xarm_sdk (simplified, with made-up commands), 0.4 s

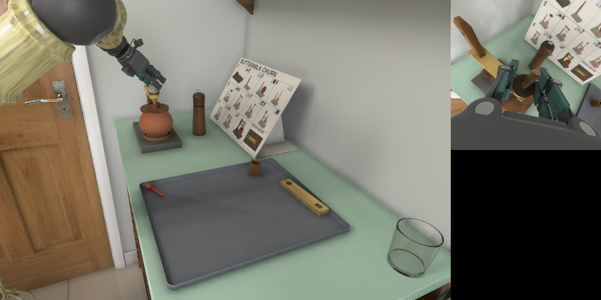R 807 -39 249, 70 7 -71, 10 -99 1, 38. Base. Camera 235 -982 521, 63 62 -46, 71 -70 3
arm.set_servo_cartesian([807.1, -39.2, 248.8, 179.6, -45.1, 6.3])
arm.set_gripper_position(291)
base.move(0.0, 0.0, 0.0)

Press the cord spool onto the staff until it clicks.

arm.set_servo_cartesian([806.8, -38.7, 246.0, 179.5, -45.2, 6.4])
arm.set_gripper_position(3)
